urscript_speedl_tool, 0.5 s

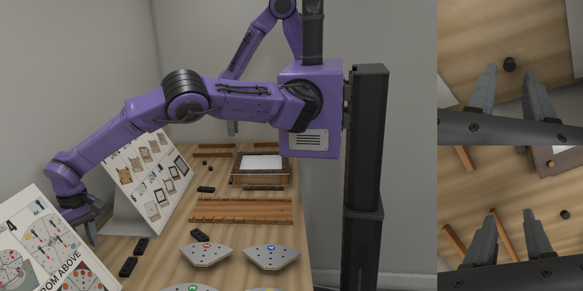R 26 400 1310, 0 100 0, -34 0 -94, 34. L -381 485 705, 0 100 0, -64 0 -77, 34. Base. Camera 531, -3 33 94, 100 8 0

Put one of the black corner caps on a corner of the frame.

speedl(in_tool([0.000, 0.000, 0.000, 0.00, 0.00, 0.00]), a=5) # right
rq_move(162) # right
speedl(in_tool([0.003, 0.000, 0.047, 0.02, -0.01, 0.00]), a=5) # left
rq_move(163) # left
set_base([0.000, 0.000, 0.000])
